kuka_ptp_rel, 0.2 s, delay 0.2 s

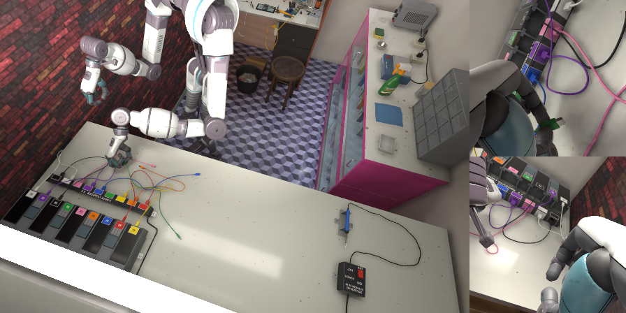R joints 25 5 -17 128 11 -107 5, 548 -53 199, 0 0 -100, 94 34 0, 2, tips 24 42 133, 27 75 135, 9 54 93. L joints 27 25 -34 107 -10 -94 32, 641 233 34, -3 42 -91, -98 -17 -5, 0, tips 24 -47 132, 27 -70 134, 9 -56 78. Torso joints 568. Base. Camera 647 985 1102, -37 -34 -86, -73 68 5

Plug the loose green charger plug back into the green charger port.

R: GRIP(1.7)
L: PTP_REL {A1 -0.56, A2 -0.23, A3 0.90, A4 -0.24, A5 0.57, A6 0.75, A7 0.99}
L: SET_thumb({thumb_x -2.0, thumb_y 8.7, thumb_z 4.0})
L: SET_index({index_x -1.0, index_y -7.5, index_z 4.2})
